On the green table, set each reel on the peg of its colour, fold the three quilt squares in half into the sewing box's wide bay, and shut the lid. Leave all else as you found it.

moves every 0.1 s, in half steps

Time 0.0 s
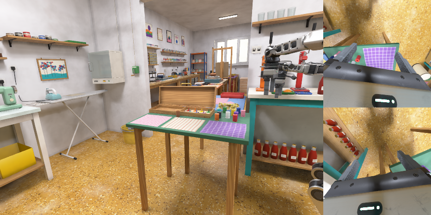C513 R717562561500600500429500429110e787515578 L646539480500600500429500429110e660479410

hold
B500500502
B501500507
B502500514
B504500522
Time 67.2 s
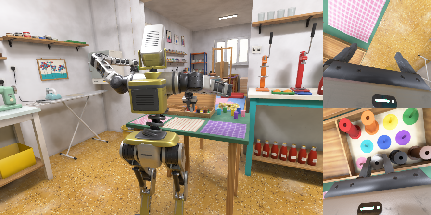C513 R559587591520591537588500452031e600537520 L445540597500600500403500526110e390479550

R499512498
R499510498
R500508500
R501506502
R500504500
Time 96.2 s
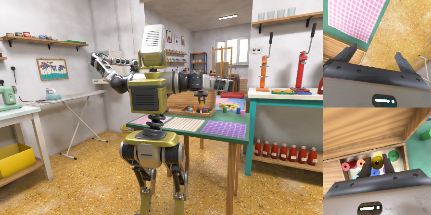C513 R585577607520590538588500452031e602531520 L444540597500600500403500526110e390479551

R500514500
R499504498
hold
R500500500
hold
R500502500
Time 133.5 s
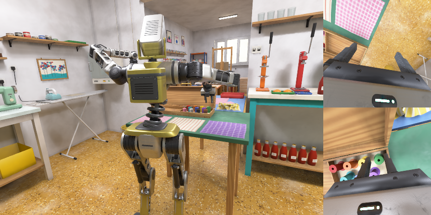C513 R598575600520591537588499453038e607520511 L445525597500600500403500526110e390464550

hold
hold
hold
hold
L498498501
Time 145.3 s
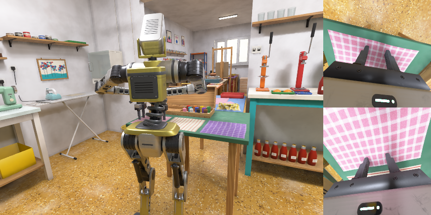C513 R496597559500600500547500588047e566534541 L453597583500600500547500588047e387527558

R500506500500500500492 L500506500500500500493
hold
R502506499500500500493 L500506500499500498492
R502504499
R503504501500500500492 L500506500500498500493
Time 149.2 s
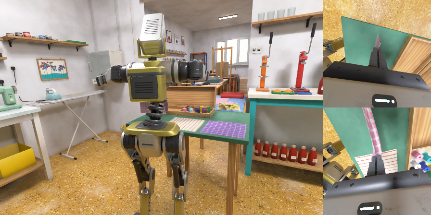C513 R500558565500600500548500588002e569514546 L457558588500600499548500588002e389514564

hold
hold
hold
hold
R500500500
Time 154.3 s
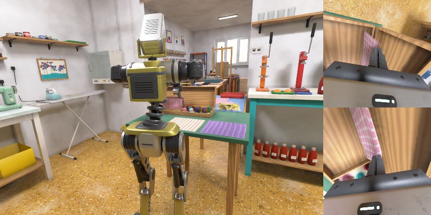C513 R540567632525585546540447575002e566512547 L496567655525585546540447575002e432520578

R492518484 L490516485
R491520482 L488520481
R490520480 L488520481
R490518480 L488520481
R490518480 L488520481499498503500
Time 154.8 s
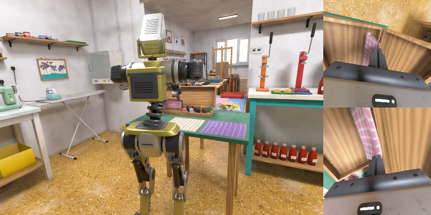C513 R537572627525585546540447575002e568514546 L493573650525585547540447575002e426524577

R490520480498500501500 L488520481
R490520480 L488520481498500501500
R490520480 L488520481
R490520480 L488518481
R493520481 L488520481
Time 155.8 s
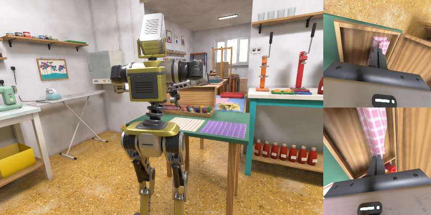C513 R531583617524586545541449576002e570520544 L488583641524586545541449576002e417529573

R491522482496500500500 L489522483496500502500
R491522482 L489524483
R491522482498502501500 L489522483498500501500
R491522482498502501500 L489520483
R491522482498500501500 L489522483498500501500e489500496
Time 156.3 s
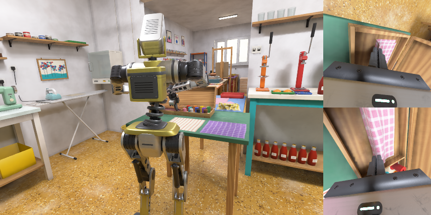C513 R529590612523587543542452577002e570523544 L485590635523587543541451577002e413532571

R492520484498500501500 L490520485498500501500
R493516486498500501500 L492516488498498501500
R495512489 L493512490
R496508493 L495508494499500503500
hold
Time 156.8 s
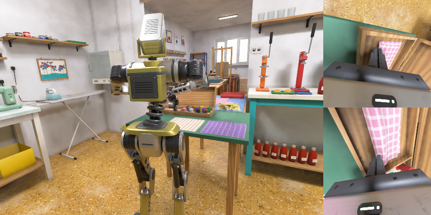C513 R527593609522588542542453577002e569525543 L483593632522588542542453578002e412532570

hold
hold
R500500500500500500514 L498500501500500500514
hold
hold
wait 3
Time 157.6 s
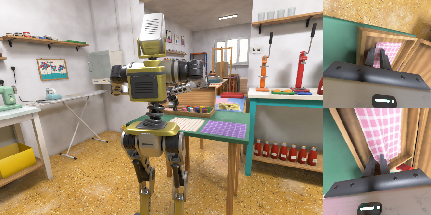C513 R527593609522588542542453577016e569525543 L483593632522588542542453578016e411532570

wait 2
R499496498 L501498497
R498492496 L499494494
R496486493 L496486491
R494482487498500501500 L495480489
R493478486 L496478487
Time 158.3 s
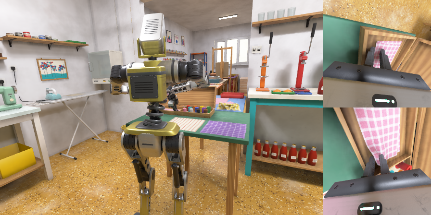C513 R526590607522588542542453578016e570524543 L482590630522588542542453578016e410531570

R492476484497500499503 L492476484498500501503
R492476484496500500500 L492476484496500502500
R490476485495500503500 L492476484495500503500
R492476484495500503500 L492476484495500503500
R492476484495500503504 L491474482493500504504
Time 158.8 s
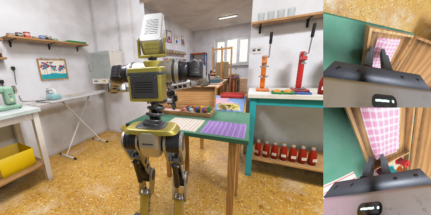C513 R524584603521590538542456579019e572521543 L480584626521590539542456579019e406528570

R491474482493500504500 L490474485493500504500
R490474485493500504500 L492476484495500503500
R491478487495500503500 L493478486495500503500
R493482486496500502503 L494480487495500503503
R497486490496500502500 L494486492
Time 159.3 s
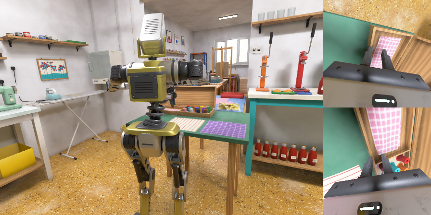C513 R522578599519592534543461581026e573518543 L478578622518592534543461581026e404525570

R497490495 L496492493498500501500
L498496496
hold
hold
R504500491498500501500 L504502491498500501500
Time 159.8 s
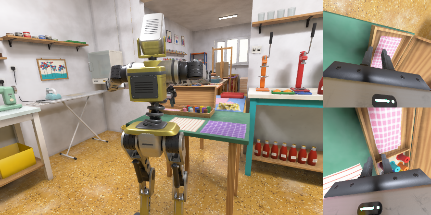C513 R521576598518593533544463582026e573517543 L478576621517593533544463582026e403524570

R511502477496500502504 L512502479496500502504
R521504461495500503500 L521502461493502504500
R527506446491500504506 L527504446491502504506
R532506435489500505500 L534504434489500505500
R536506429487500506504 L537504426489500505504
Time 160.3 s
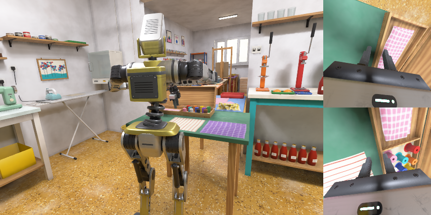C513 R528577584514595526545470584038e583518538 L485577607514596526545470584038e407526571

R537508426487502506500 L539504425489500505500
R539508425487502506503 L537506426487500506503
R539506425487500506500 L537506426487500506500
R537506426487500506504 L539504425487500506504e544506512
R536508424487500506500 L539504425487500506500
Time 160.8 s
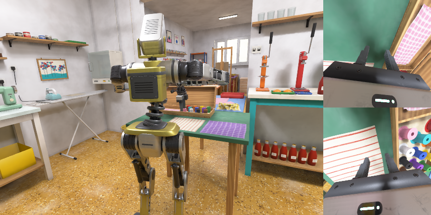C513 R537579565509598516547481587045e597519525 L494578589509598516546481587045e417528574

R537506426487500506504 L539502425487500506504
R537506426487500506500 L538504423487500506500
R537506426487500506505 L537504426488500508505
R536508424486500507500 L537508426487500509500
R537512426486500507500 L537512426484502508500
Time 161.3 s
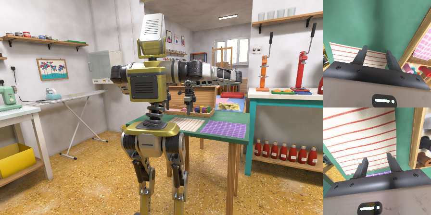C513 R549581543502600504547496588054e609518507 L505580566501600503547496588054e432532575

R536524429489500505500 L534524429
R534532434 L533536437496500502500
R528540444498500501500 L529542446
R521542456500500500503 L522544458499500498503
R514534471 L513536473
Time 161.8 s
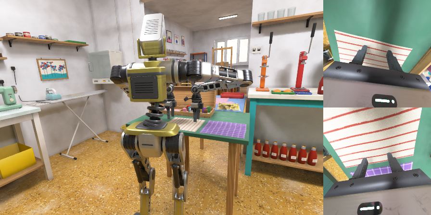C513 R556589528500600500547500588056e614518489 L513589552500600500548500588057e443540571

R509522482 L508524485500500500500
R504510491 L504512491
hold
hold
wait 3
R500502500 L501502502
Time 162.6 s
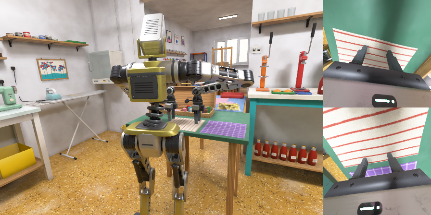C513 R557592526500600500547500588057e615518487 L514592550500600500548500588057e444541569

R500506500 L501506502
R500510500498500501500 L500510500
R501512502 L500512500
R501514502 L501514502
R498514501 L501516502
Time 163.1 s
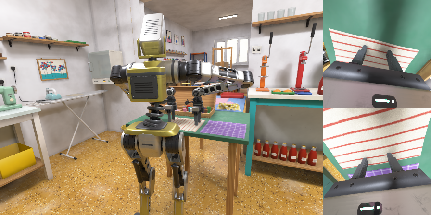C513 R557596526500600500547501588057e614519487 L514595550500600500548500588057e444542569

R500510500 L500512500
R500506500 L500506500
R500504500 L500502500
L500502500
hold
hold
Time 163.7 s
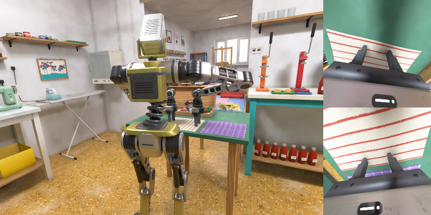C513 R557597526500600500547500588057e614520488 L514597550500600500548500588057e444543568

hold
R500502500 L500502500
R500504500
R500504500 L500504500500498500497
R500506500500500500497
R500506500500500500509
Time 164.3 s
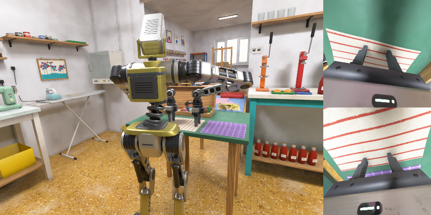C513 R557597526500600500547500588057e614520488 L514597550500600500547500588054e444543568

R500506500500500500504 L500504500500500500497
L500506500
R500504500
R501504502500500500490
R501504502500500500494 L500504500498500501494
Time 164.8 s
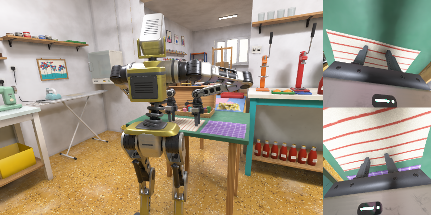C513 R557597526500600500547500588042e614520488 L514597550500600500547500588052e444543568

R501504502500500500504
L500506500
hold
R500506500500500500495 L500504500500500500495
hold
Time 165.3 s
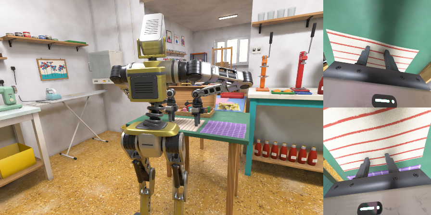C513 R557597526500600500547500588041e614520488 L514597550500600500547500588041e444543568

hold
hold
R502504499500500500494 L499506498500500500495
hold
R503506501500500500495 L499504498498500501494
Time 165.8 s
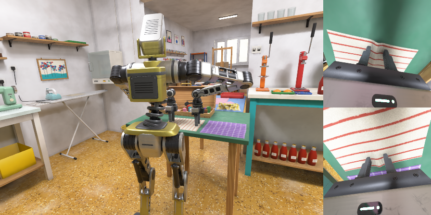C513 R557597526500600500547500588031e614520488 L514597550500600500547500588031e444543568

hold
R503504501500500500494 L500504500500500500495
hold
R500504500500500500495 L500504500500500500494
R500506500
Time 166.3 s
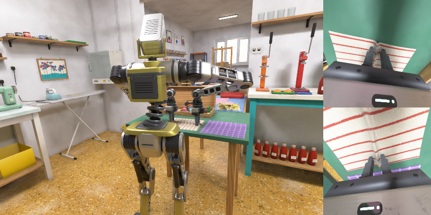C513 R557597526500600500547500588021e614520488 L514597550500600500547500588021e444543568

R500506500500500500494 L500506500498500501495
hold
R503506501500500500495 L500504500500500500494
hold
R503504501500500500496 L499504498500500500497
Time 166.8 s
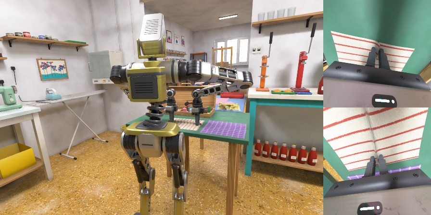C513 R557597526500600500547500588006e614520488 L514597550500600500547500588006e444543568

hold
R500506500500502500495 L498506501498500501495
hold
L499506503500500500500
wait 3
R502498499 L501498502
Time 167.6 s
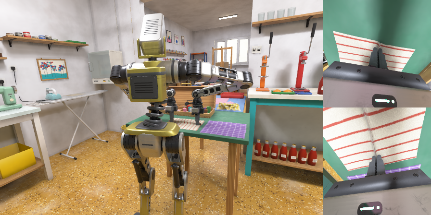C513 R557597526500600500548500588002e614521488 L514597550500600500547500588002e444543568

R502488499 L499488503
R501470502500498500500 L502470504
R502454504 L502454504
R503446505 L503446505
R504442507498500501500 L502440508
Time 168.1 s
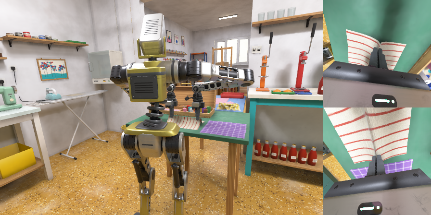C513 R557586527500600500547500588002e615517486 L514586551500600500547500588002e445540570

R504440512 L501440511
R504440516 L501440515e505456520
R503442519 L503442519e504442525
R501442520 L502442521500500500500e501436524
R502442521 L502442521e497440521
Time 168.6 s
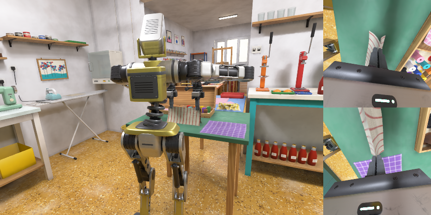C513 R558570532499600499547501588002e616511488 L515570556500600500547500588002e446527576

R502442521 L500442522e499448516
R497446526 L497446526e494444514
R491450531 L490450529e482448513
R478462538502500499500 L478462538502500499500e471466510
R468474543505500497500 L468474543504500498500e459480507
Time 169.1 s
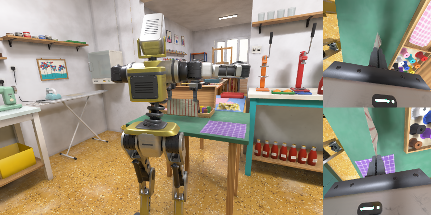C513 R556557539500600500547500588002e614507497 L513557563501600501547499588002e443514579

R461486546505500497500 L460486545504500498500
R458496546505500497500 L455496545505500497500
R457500544505500497500 L456500546
R457500544505500497500 L455500545504500500500
R456500546e465494560 L455500545506500499500
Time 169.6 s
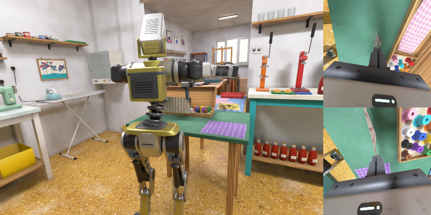C513 R543555553502600505547495588002e606508515 L500555576503600505547494588002e429512580

R456498546504500498500 L455500545505500497500
R455498545505500497500 L456498546504500498500
R457500544505500497500 L455498545504500498500
R458500546505500497500 L455500545505500497500
R458498546506500499500 L455500545505500497500
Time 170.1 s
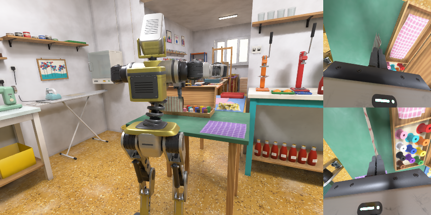C513 R531555565505600508547490588002e595507530 L488555589505599509547489588002e415512577

R457498544506500499500 L456498546506500499500
R458498546505500497500 L458498546
R461500548505500497500 L460500549505500497500
R466500553505500497500 L463500552505500497500
R472500556507500496500 L472500556507498496500
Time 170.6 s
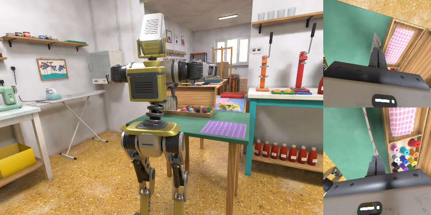C513 R520555578507599513547485587002e583506540 L477555602507599514547485587002e405511574

R483502560509500496500 L481502561509500496500
R494502563511498495500 L492502564511500495500
R503502565513500494500 L503502565513500494500
R514504564514500493500 L513504563514500493500
R525506564514500493500 L521504561514500493500
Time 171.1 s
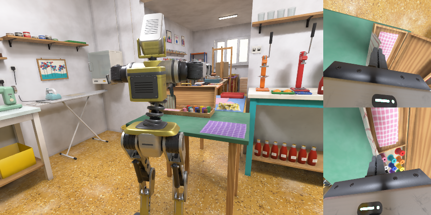C513 R520556596513596523545474585002e574505544 L477556619513596524546473585002e405512574

R528504562514500493500 L528504560514500493500
R532504560514500493500 L531504558514500493500
R533504557514500493500 L530504556513500494500
R533504557513500494500 L530504556513500494500
R531504558513500494500 L531504558514500493500
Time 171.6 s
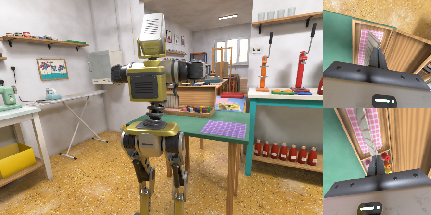C513 R528556610518592533544462581002e573505545 L484557634518592534544462581002e414514577

R531506558513500494500 L531502558514498493500
R531506558513498494500 L531502558513498494500
R533506557513498494500 L533504557513500494500
R531512554513500494500 L531510554513500494500
R528520551513500494500 L528518551513500494500
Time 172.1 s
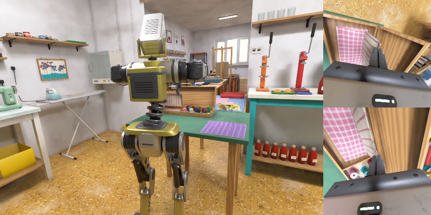C513 R537559627524586544541450576002e569506547 L494559651524586545541449576002e425516579

R520528541 L520528541
R515534530 L514536529
R511530517 L511530517
R507520510 L507520510
R502510504
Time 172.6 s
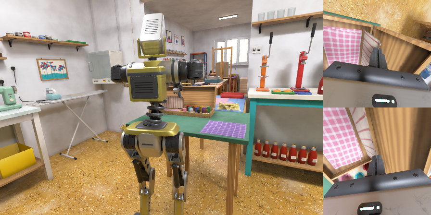C513 R540566634524585546540448575002e565510548 L497566657525585547540447575002e433519579

L501502502
hold
R500500500 L500500500
hold
hold
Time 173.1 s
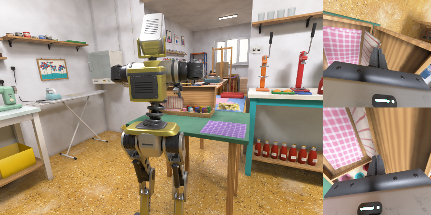C513 R540566634524585546540448575002e565510548 L497566657525585547540447575002e434519579

hold
hold
hold
R499502498 L499502498
R497506495 L497506495499500498500
R496512491502502499500 L495512489
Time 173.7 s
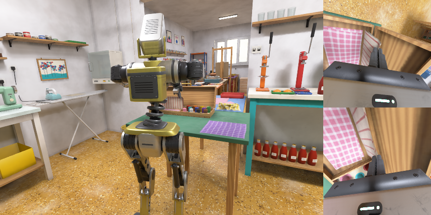C513 R540567633524585546540448575002e565511548 L497567657525585547540447575002e433519579

R494516487 L495516485
R492518484 L494518483
R490520480 L491520482
R489520479498500501500 L490520480
R490520480 L488520479e477506498
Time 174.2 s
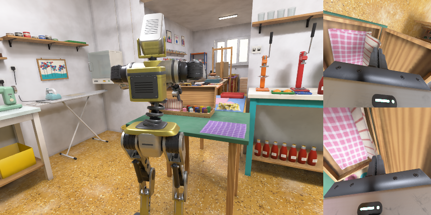C513 R537572628525585546541448575002e567513547 L494572651525585546540447575002e427522578

R490520480 L489520479498502501500e476500496
R488520481 L490520480e479506495
R488520481498500501500 L490520480
R490520480 L488520481
R489520479 L488520481498500501500
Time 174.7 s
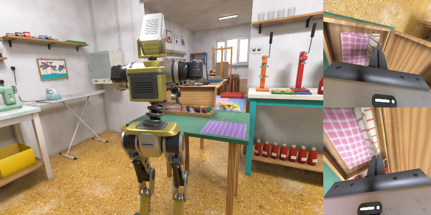C513 R534578623524586546541448575002e569515546 L491578646525585546541448575002e422524576

R490520480 L489522479
R488522481498500501500 L489522479498500501500
R488522481496500502500 L488520481
R488520481 L488520481498500501500
R490520480498500501500 L490522480496500502500
